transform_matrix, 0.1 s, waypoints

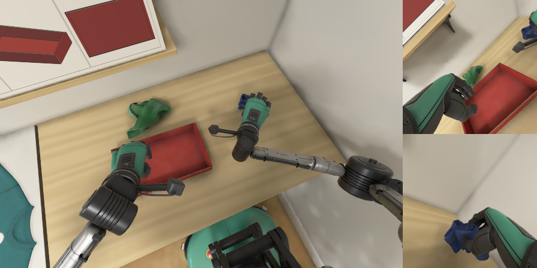R 563 -205 83, 46 -47 -75, 54 -52 66, 18, tips 16 31 124, 21 64 125, 4 63 125, -13 58 122, -28 60 109. L 467 192 178, 7 -2 -100, -97 21 -8, 18, tips 15 -30 124, 21 -63 125, 4 -63 125, -13 -64 122, -28 -66 109. Base. Camera 300 103 676, 35 -14 -93, -38 -93 0
right matrix: 0.702 0.543 0.461 0.563 0.712 -0.521 -0.471 -0.205 -0.016 0.659 -0.752 0.083; gripper: 0.018; thumb: 0.016 0.031 0.124; index: 0.021 0.064 0.125; middle: 0.004 0.063 0.125; ring: -0.013 0.058 0.122; little: -0.028 0.060 0.109
left matrix: -0.212 -0.975 0.074 0.467 -0.977 0.211 -0.017 0.192 0.001 -0.076 -0.997 0.178; gripper: 0.018; thumb: 0.015 -0.030 0.124; index: 0.021 -0.063 0.125; middle: 0.004 -0.063 0.125; ring: -0.013 -0.064 0.122; little: -0.028 -0.066 0.109
base: 0.000 0.000 0.000

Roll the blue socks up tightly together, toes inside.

right matrix: 0.645 0.516 0.564 0.567 0.764 -0.423 -0.487 -0.210 -0.013 0.745 -0.667 0.076; gripper: 0.017; thumb: 0.015 0.032 0.124; index: 0.021 0.063 0.125; little: -0.027 0.061 0.109
left matrix: -0.212 -0.974 0.085 0.467 -0.977 0.211 -0.016 0.192 -0.003 -0.086 -0.996 0.178; thumb: 0.016 -0.030 0.124; middle: 0.005 -0.064 0.125; ring: -0.013 -0.063 0.121; little: -0.028 -0.066 0.110
base: 0.000 -0.001 0.000
